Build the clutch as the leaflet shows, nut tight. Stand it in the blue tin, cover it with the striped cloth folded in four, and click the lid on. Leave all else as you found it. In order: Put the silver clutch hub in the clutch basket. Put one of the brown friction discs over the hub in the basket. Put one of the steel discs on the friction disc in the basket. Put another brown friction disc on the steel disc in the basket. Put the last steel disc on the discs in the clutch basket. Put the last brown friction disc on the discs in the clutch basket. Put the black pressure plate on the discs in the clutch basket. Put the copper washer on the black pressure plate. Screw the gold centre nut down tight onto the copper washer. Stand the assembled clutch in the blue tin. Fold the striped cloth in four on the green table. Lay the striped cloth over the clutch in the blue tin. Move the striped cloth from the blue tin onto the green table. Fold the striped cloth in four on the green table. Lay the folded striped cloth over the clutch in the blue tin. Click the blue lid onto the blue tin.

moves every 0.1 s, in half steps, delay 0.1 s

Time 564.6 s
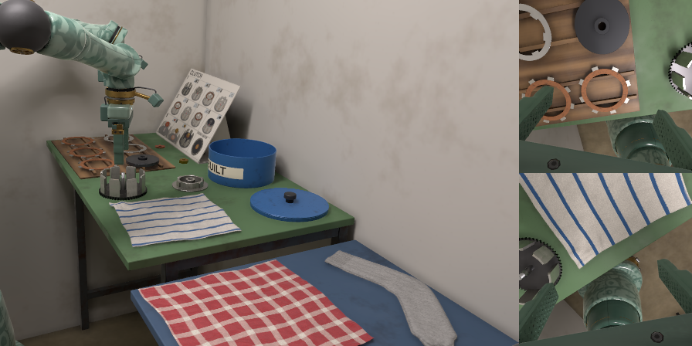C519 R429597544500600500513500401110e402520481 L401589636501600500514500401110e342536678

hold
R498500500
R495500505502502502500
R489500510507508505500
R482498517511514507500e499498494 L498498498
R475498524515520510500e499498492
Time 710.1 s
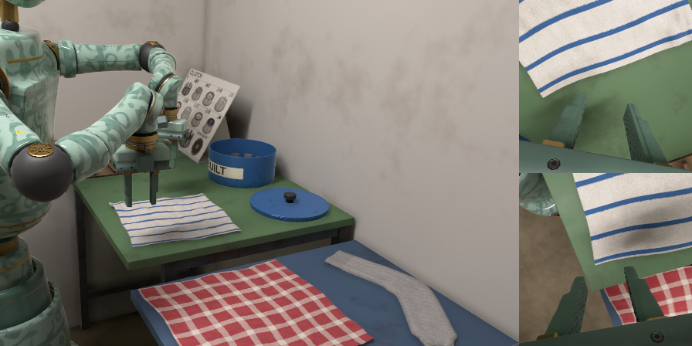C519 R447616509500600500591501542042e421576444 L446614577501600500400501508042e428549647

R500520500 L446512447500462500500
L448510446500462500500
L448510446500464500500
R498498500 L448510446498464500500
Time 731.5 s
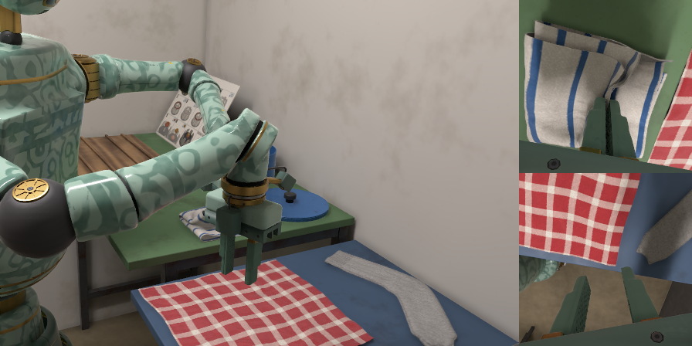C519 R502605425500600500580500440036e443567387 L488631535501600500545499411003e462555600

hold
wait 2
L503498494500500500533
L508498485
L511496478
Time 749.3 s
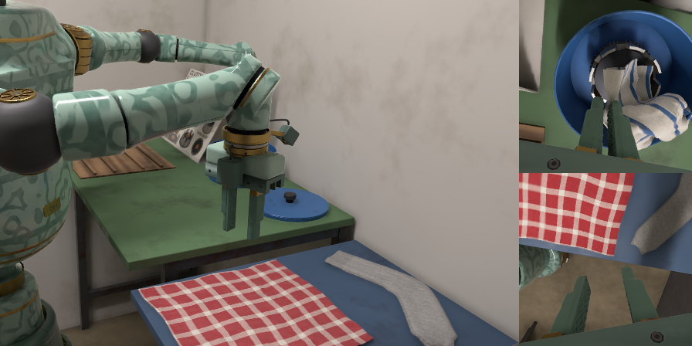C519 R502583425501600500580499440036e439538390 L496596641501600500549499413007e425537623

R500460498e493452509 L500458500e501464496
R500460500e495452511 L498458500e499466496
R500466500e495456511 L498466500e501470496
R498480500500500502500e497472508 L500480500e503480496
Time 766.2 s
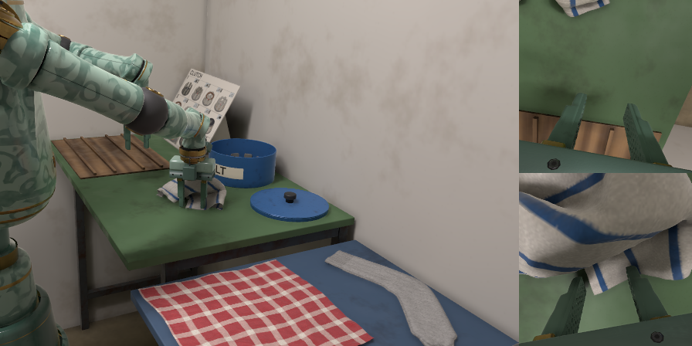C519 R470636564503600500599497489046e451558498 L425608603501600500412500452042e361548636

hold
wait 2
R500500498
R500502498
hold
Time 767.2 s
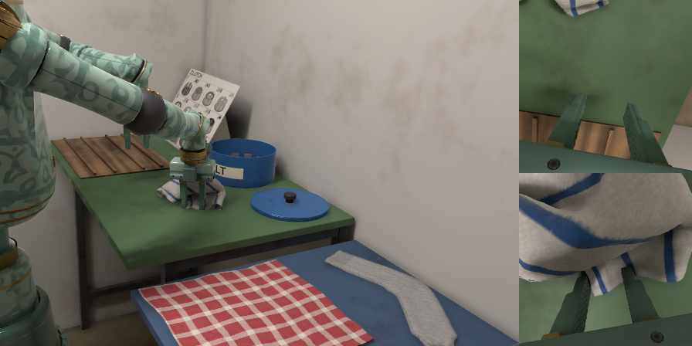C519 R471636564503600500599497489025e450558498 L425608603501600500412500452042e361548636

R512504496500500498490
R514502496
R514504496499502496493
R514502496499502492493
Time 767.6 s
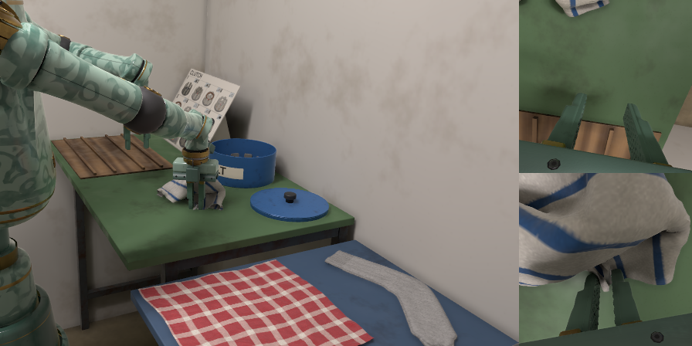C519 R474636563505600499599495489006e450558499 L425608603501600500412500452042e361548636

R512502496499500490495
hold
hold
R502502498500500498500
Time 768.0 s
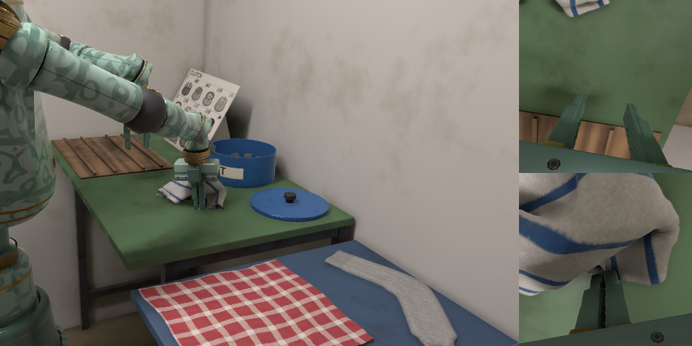C519 R475636563509600499599491489003e450557499 L425608603501600500412500452042e361548636

hold
hold
hold
R499492494500498502500
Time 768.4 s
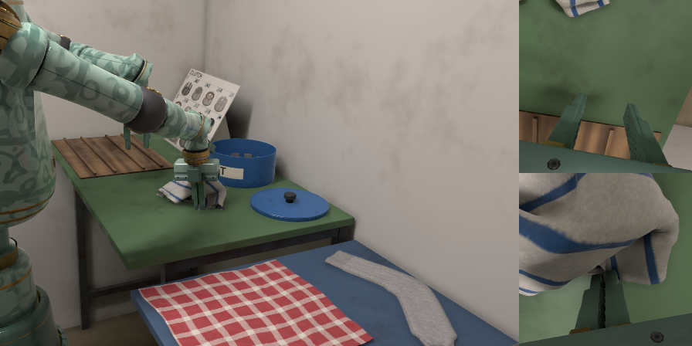C519 R475636563510599499599490489003e450557498 L425608603501600500412500452042e361548636

R498480488501494506500
R499462480501488510500
R501452474500484512500 L500498498502498500500
R502452469499482510500
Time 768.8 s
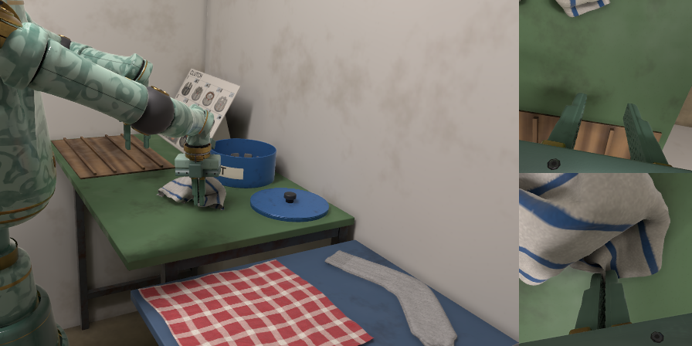C519 R475629560504600500600496496003e457556492 L425608603501600500413501451042e361548636

R506462467499480508500 L500500500500500500500
R509476464499478506500
R511488462499478504500
R513494462500480502500
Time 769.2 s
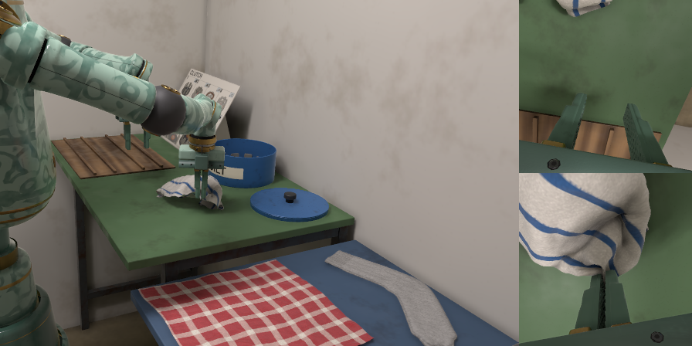C519 R477624552500600500599500511003e462554483 L426608603501600500413501451042e361548636

R515498462500480500500
R515500462500478500500
R515500462500478500500
R515502462500478500500
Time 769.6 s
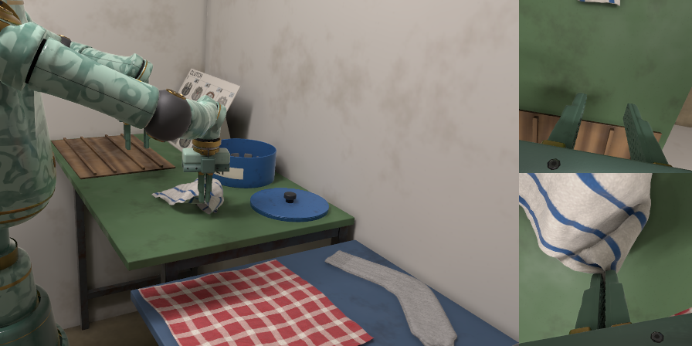C519 R480624545500600500597500526003e465555475 L425608603501600500413501451042e361548636

R515506462500480500500
R514512466500482500500
R514514470500482500500
R514516470500484500500
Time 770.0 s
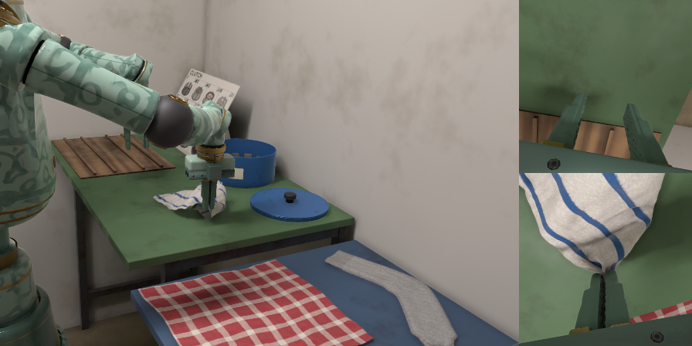C519 R483626537500600500592500539003e467556469 L425608603501600500413501451042e361548636

R512518470500484500500
R511518474500486500500
R509516479500490500500
hold
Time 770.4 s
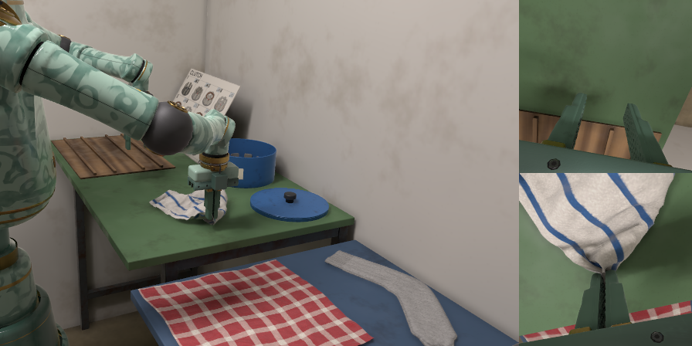C519 R485630532500600500588500548003e467558464 L425608603501600500413501451042e361548636

R501502496
hold
hold
L504500487500498500504
L512504472500496500500
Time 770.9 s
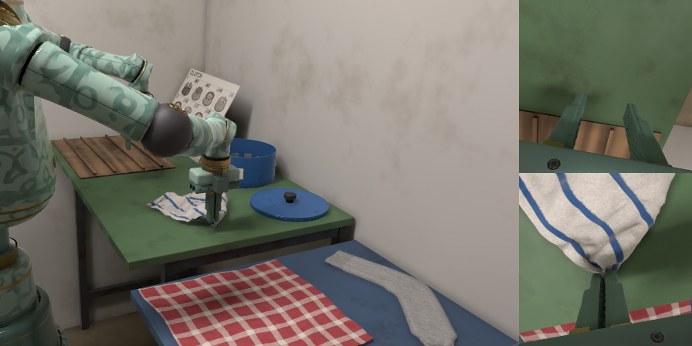C519 R486630531500600500588500548003e467558464 L426608602501600500413500451042e362549636

L523510448500492500500
L535516427500486500500
L542520410500484500500
L547520401502484500500
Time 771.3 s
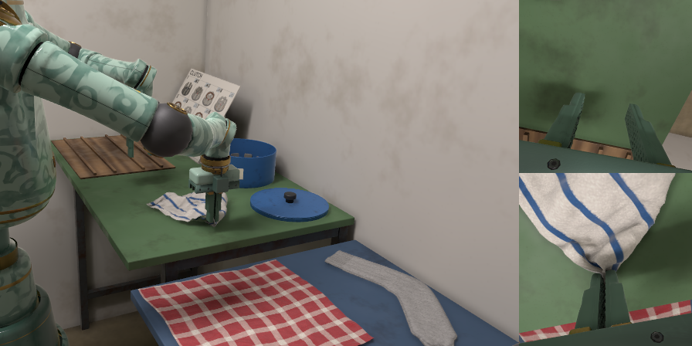C519 R486630531500600500588500548003e467558464 L432612588500600500417500444046e374554631

L547520399502482500500
L547520399500482498500
L544520403498484498500
L539518414500486498500
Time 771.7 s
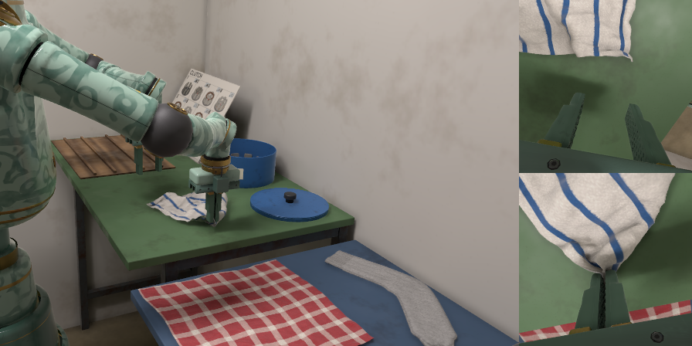C519 R486630531500600500588500548003e467558464 L442616567501600501425501434046e391560619

L530512437500490500500
L519508459500494500500
R498500500 L508504481
L501500494500498498500
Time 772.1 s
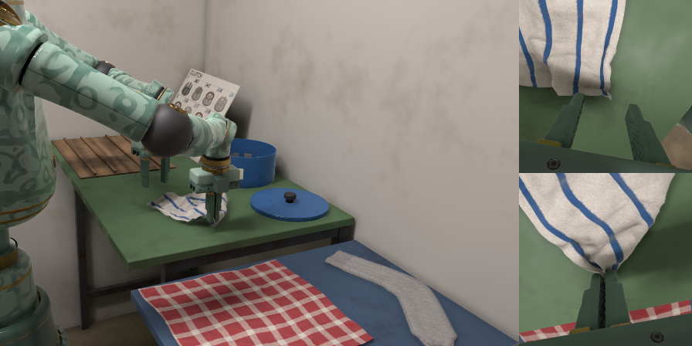C519 R486630531500600500588500548003e467558464 L446618558500600501428501430046e398562612

L498498500
hold
L500502500
L504512501
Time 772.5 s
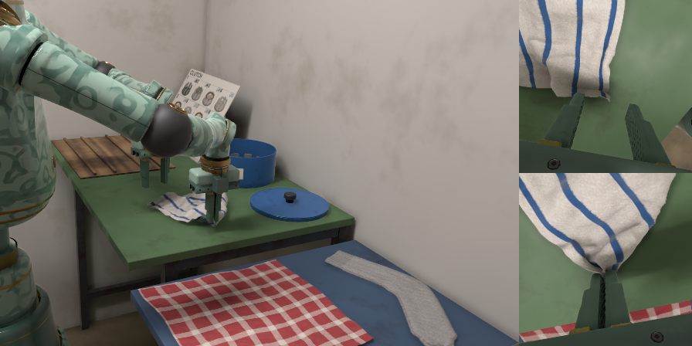C519 R485630531500600500588500548003e467558464 L446618558501600501429501430046e398562612

L508526503500498498500
L513544504502496498500
L515556504504496497500
L510558503502496498500
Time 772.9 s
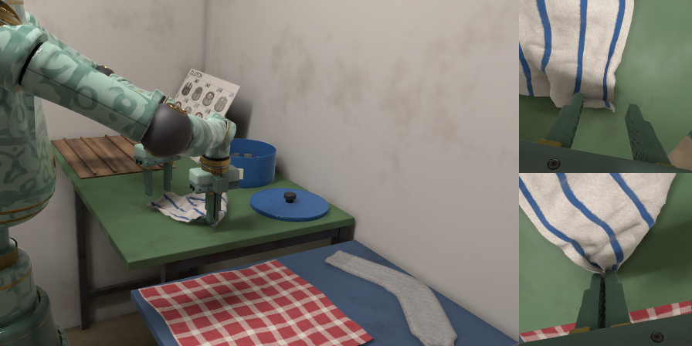C519 R485630531500600500588500548003e467558464 L449627559502600502430503428046e397566609

L504552501
L502540502
L500526502500500498489
L503512504502500498500
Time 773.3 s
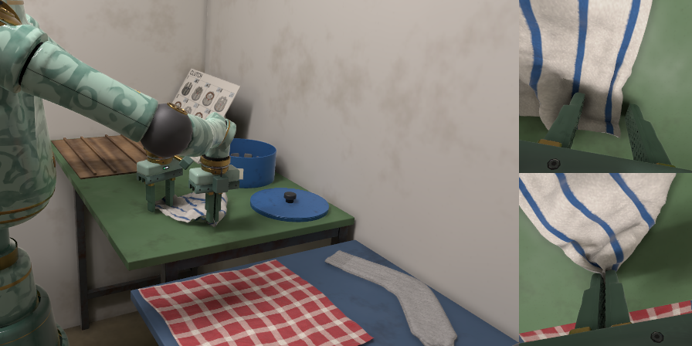C519 R485630532500600500588500548003e467558464 L450635559503600502431503428036e396570607

L505504505502500500489
L507504509502500500500
L508504511502500498490
L508504511
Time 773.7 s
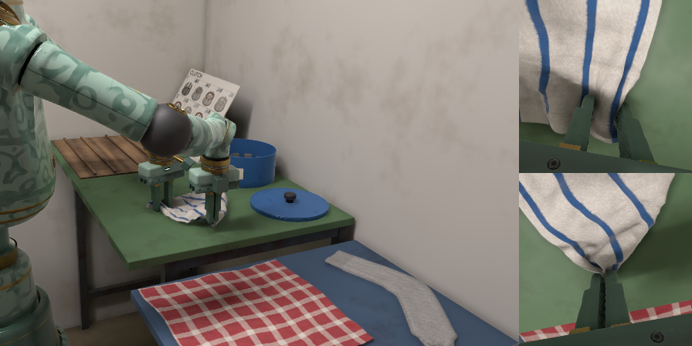C519 R485630531500600500588500548003e467558464 L452635560504600503431505428014e396570607

L505504509504500497493
L508504511505500495493
L507504509507500495495
hold
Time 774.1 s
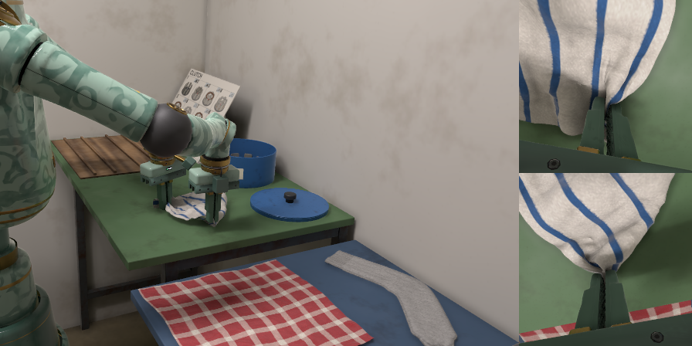C519 R485630531500600500588500548003e467558464 L453635562507599507431510428003e396570607

hold
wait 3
R498488500 L499492506500502500500
R494474499 L497476510500504500500
R488454500 L494448515498508500500
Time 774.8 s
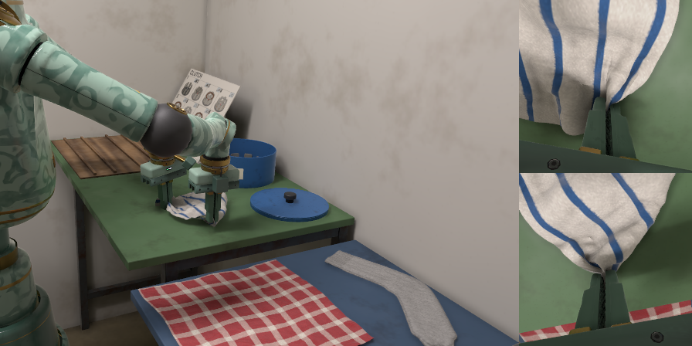C519 R485628532500600500588500548003e467557463 L453633563507599507430510429003e396569608

R480438499e519462489 L490428517498510502500
R478428501 L488418520499512504500
R476426499 L489416522499514504500
R476426499 L487414524497514504500
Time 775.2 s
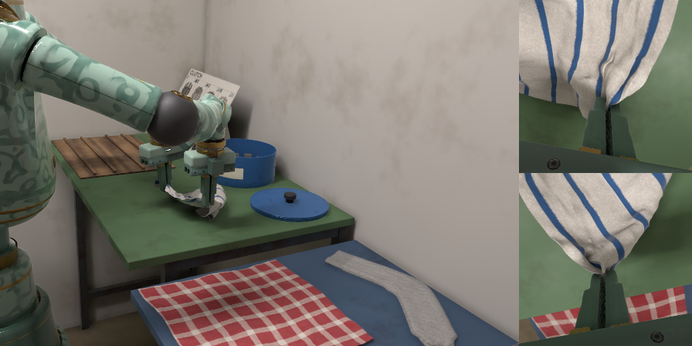C519 R481616532500600501588499548003e471549461 L451620567507600506425509434003e396560615

R474426501 L485414522497514504500e496454533
R472428502 L483416522497514504500e496454531
R470428502 L483418524499514504500e496450529
R470428502 L481416525499514506500e494444529
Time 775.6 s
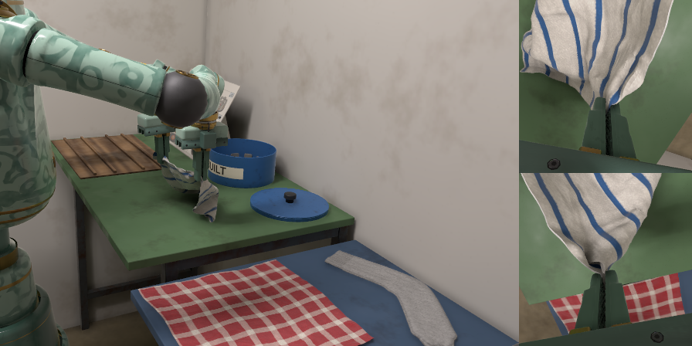C519 R476601532500600501588500548003e474540460 L448603571505600503419505442003e395551622

R470428504 L479416525497514506500
R468430504 L479418525497512504500
R469428506498500500500 L479418525498510502500
R471428510 L476422519
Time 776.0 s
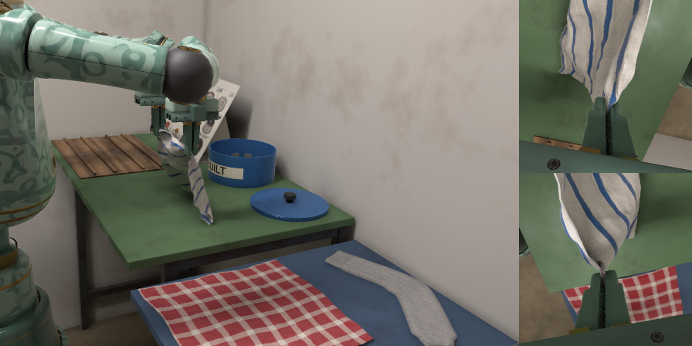C519 R470586533500600501588500548003e475529461 L444586577502600501414502449003e392539628

R475430511 L476428515500504502500
R481446511 L481444511
R487464508 L487464506
R494482503 L492484503
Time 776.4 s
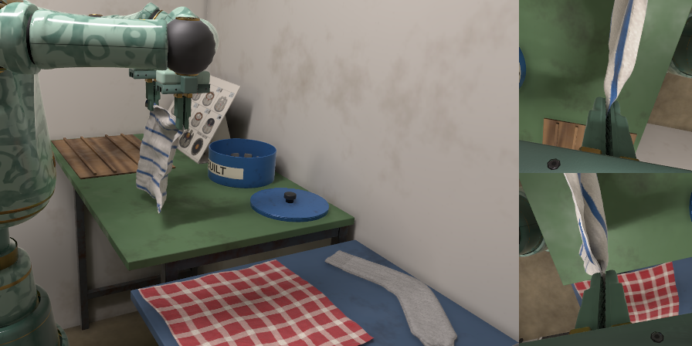C519 R465573535500600500588500548003e475520464 L440572580502600501413502451003e390530631

hold
L500498500
hold
hold
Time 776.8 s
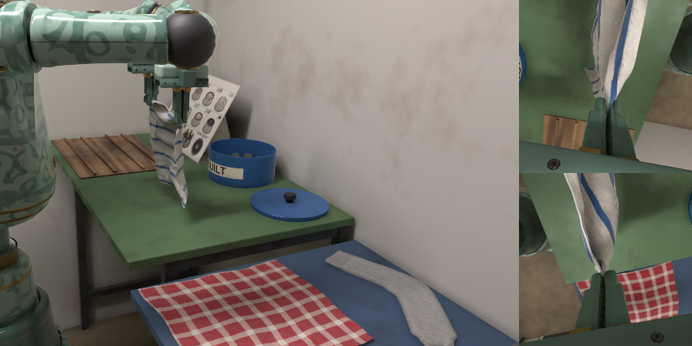C519 R465572536500600500588500548003e475520465 L440571580501600501413501451003e389529631

hold
hold
hold
hold
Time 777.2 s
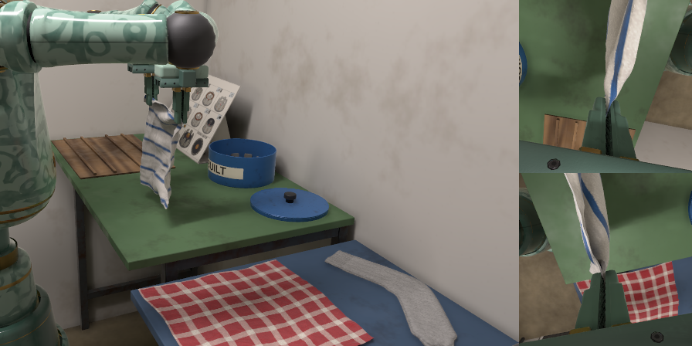C519 R465572536500600500588500548003e475520465 L440571580501600501413502451003e389529631

hold
hold
hold
hold
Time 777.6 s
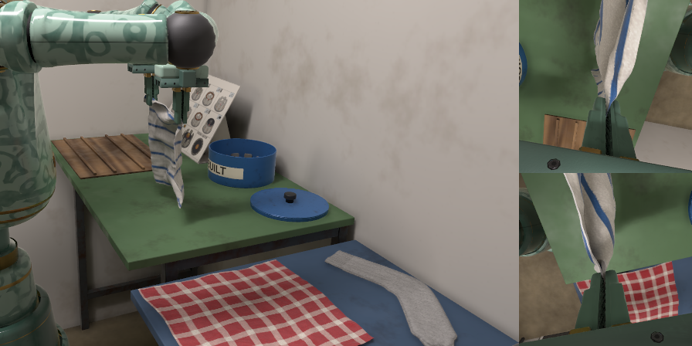C519 R465572536500600500588500548003e475520465 L440571580501600501413502451003e389529631

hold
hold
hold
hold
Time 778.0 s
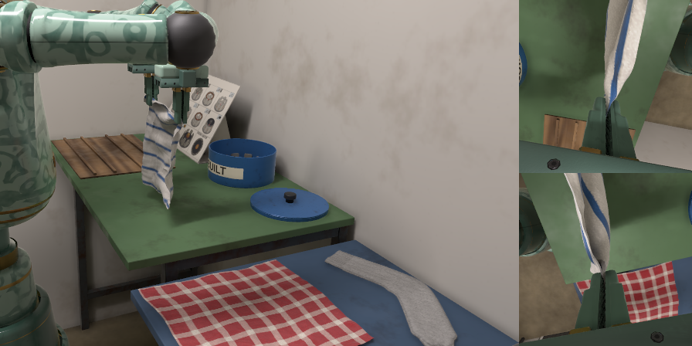C519 R465572536500600500588500548003e475520465 L440571580501600501413502451003e389529631

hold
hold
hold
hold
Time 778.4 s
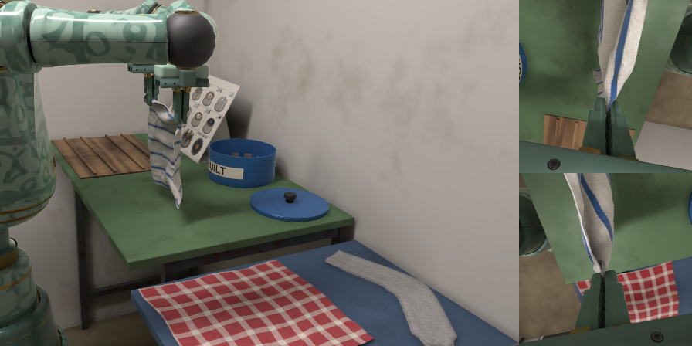C519 R465572536500600500588500548003e475520465 L440571580501600501413502451003e389529631

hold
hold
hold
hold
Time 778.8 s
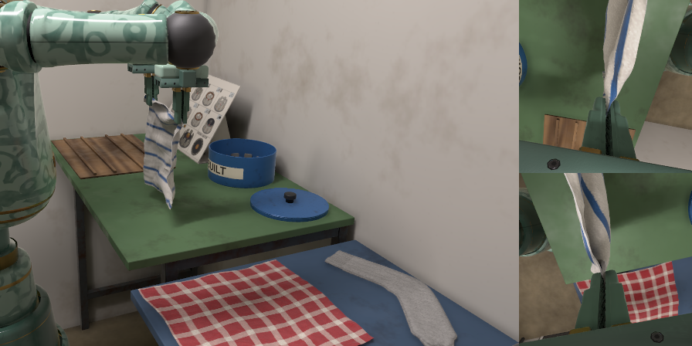C519 R465572536500600500588500548003e475520465 L440571580501600501413502451003e389529631

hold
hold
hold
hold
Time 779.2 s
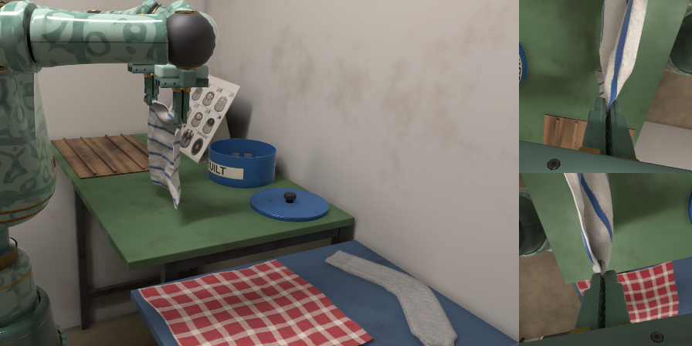C519 R465572536500600500588500548003e475520465 L440571580501600501413502451003e389529631

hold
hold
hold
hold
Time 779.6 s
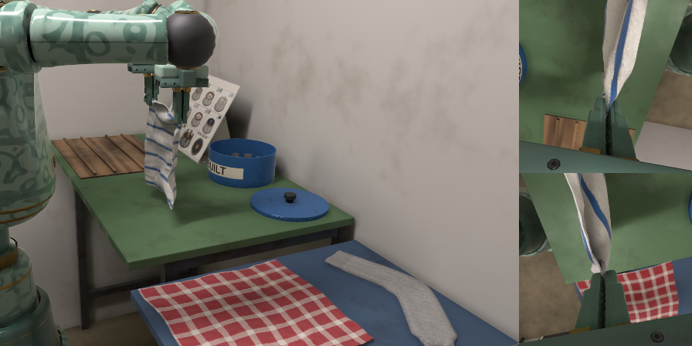C519 R465572536500600500588500548003e475520465 L440571580501600501413502451003e389529631

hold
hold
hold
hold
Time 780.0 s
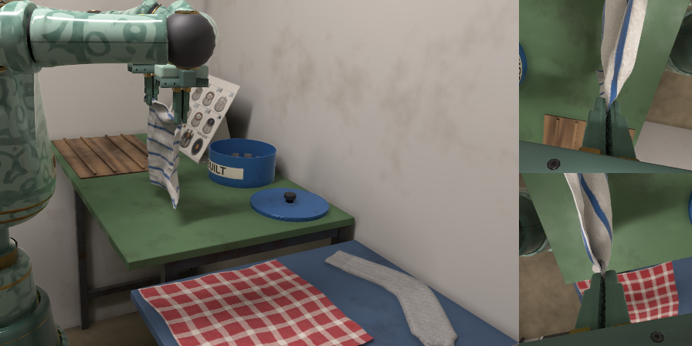C519 R465572536500600500588500548003e475520465 L440571580501600501413502451003e389529631

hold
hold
R491504495 L491504493
R480508488 L482508488
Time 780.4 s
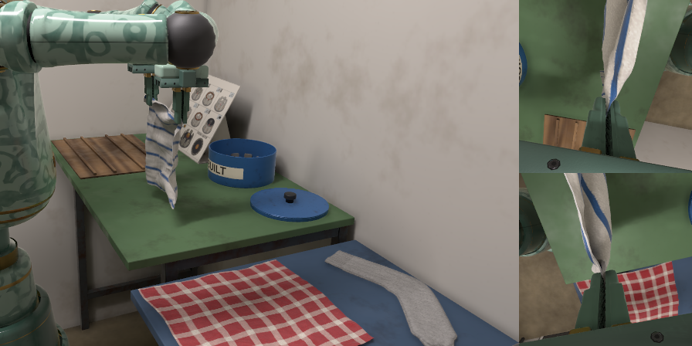C519 R465572536500600500588500548003e475520464 L440571580501600501413502451003e389529631

R472512484 L472512484
R469514480 L467514482e492514503
R471520482 L469520482
R476526485 L478526487
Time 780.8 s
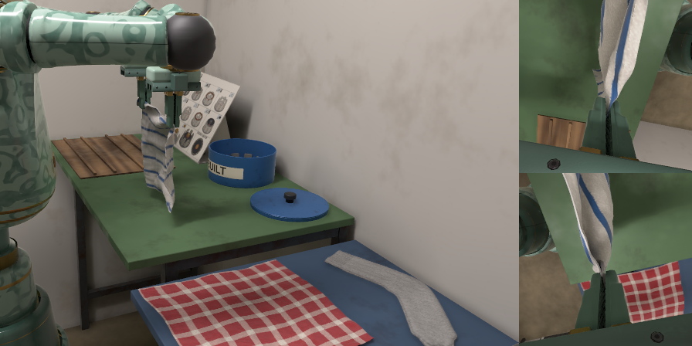C519 R459575532500600500588500548003e476521462 L434574577501600501413502451003e388532632

R491534495 L493534495
R506540503e498540502 L507540505
R520542512e497542506 L518542512
R526540515 L526540515
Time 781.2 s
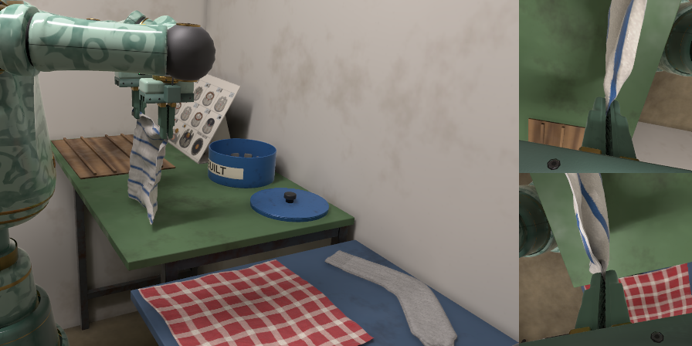C519 R459584532500600500588501548003e475528462 L434583577501600501413501451003e387537631

R530540516 L530540516500500500500
R533540520 L535540520
R537542521 L539542521
R542544525 L542544525
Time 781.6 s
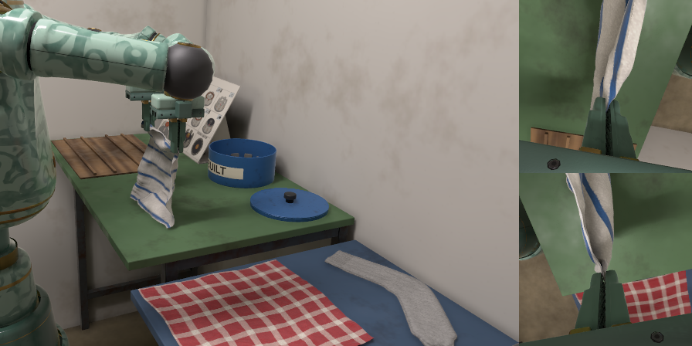C519 R465591536500600499588501548003e474535465 L440590580500600501413501451003e388544629

R544544526 L544544526
R544542526 L546542526
R544540524 L546540526
R544538524 L544538524e511532478
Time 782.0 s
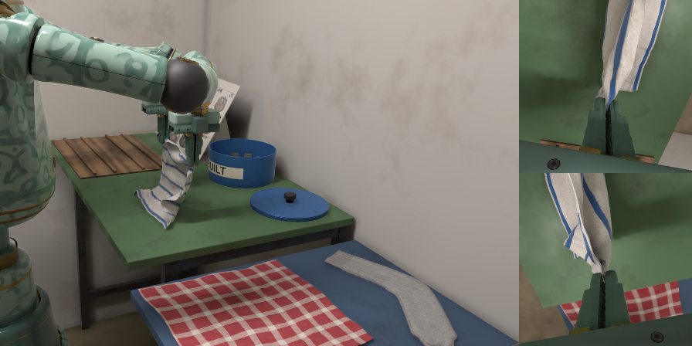C519 R474600541499600499588501548003e472541470 L450599585500600500413500451003e390550626

R544536526 L544536524
R544534526 L542534525
R544532524 L544530524
R544530524 L544530524
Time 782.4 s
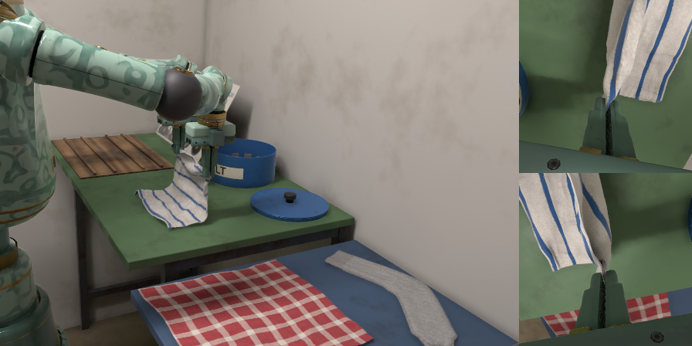C519 R483608546499600499588501548003e468546477 L459607591500600500413501451003e394555621

R542528527 L546528526
R542528525 L544528524
R533524520 L535522520
R526516515 L526516515
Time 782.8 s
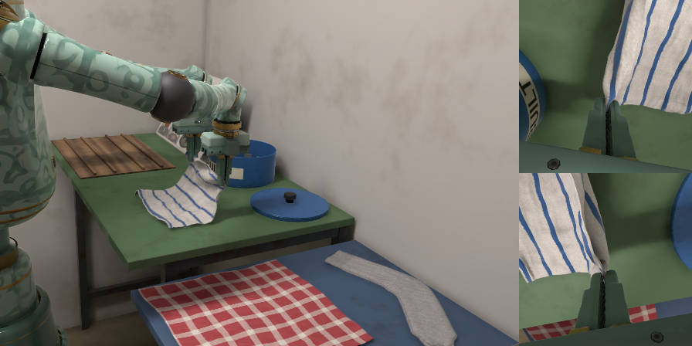C519 R492615550499600499588501548003e463548487 L468613596500600500413500451003e398557615

R513506508 L515506508
L504500501
R500498500
hold
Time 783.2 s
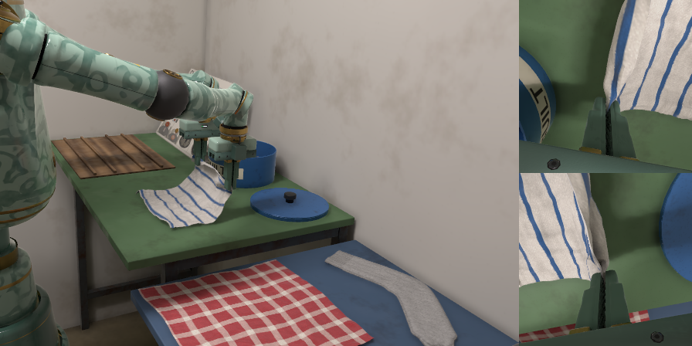C519 R495616552500600500588500548003e462548489 L471615597501600501413501451003e400557614

hold
R489492495 L489492493
R478486487 L478486487
R462476475 L462476475
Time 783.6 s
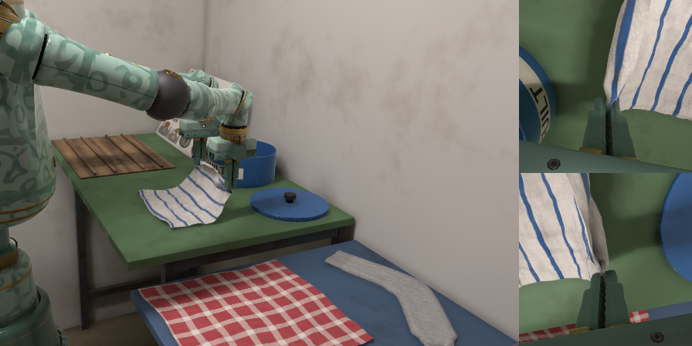C519 R494615552500600500588500548003e464548486 L470614596501600501413502451003e398557616

R451470466 L449472466
R442476461 L441478464
R436490460 L436490460
R436506458 L436506460
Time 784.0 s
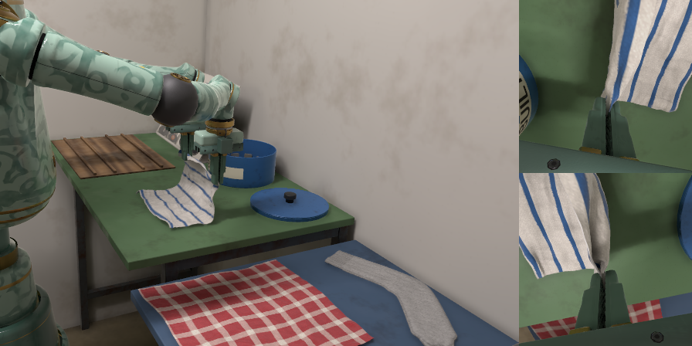C519 R482611544501600500588499548003e469548473 L458610589502600501413502451003e392556621

R440518460 L436520460
R449534466500498502500 L447536467
R458548475 L458548475
R472558484 L472558484
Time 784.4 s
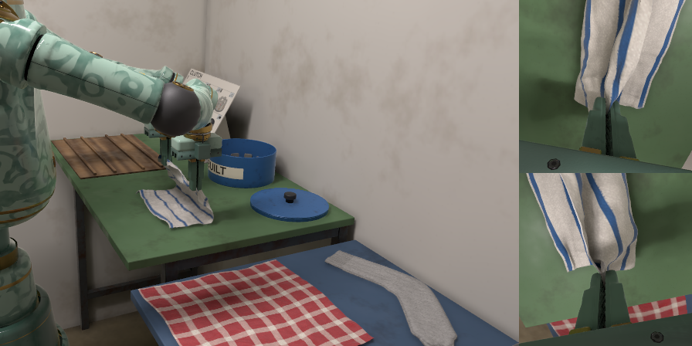C519 R471617537500600500587500549003e469552466 L447617582501600501413501451003e386560623

R480560488 L480558488
R489556493 L487556494
R491550495 L491550495
R494542497 L494542497
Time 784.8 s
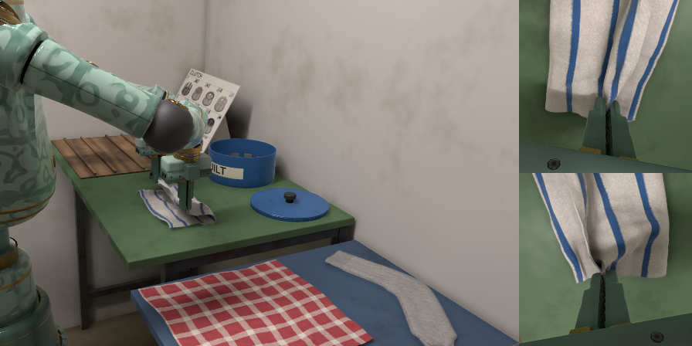C519 R468628536500600500587500549003e466559465 L444627581501600501413501451003e383566620

R496532497 L496532499
R500518498 L498518498
hold
hold
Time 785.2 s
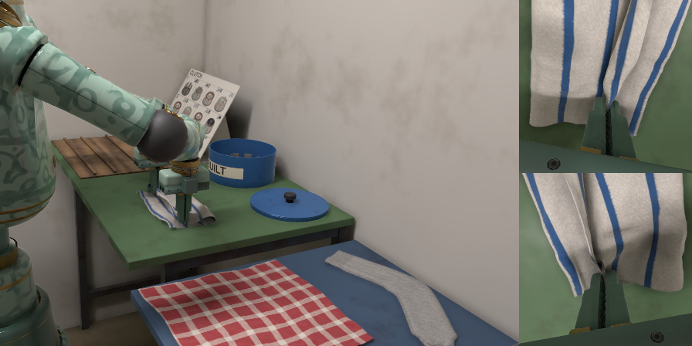C519 R468634535500600500587500549003e465561465 L443633580501600501413501451003e382568619

hold
R491498495500502500533 L492498497500500500533
R483496490 L485498492
R478494487500500500500 L478496487
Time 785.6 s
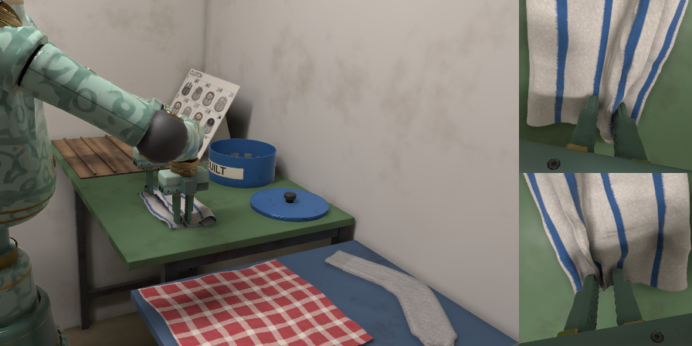C519 R466634535500600500588500548036e465561464 L442633580501600501413501451036e381568620

R476490485 L476490485
R476478487 L476478487
R478464487 L476464489
R485448492 L485448492
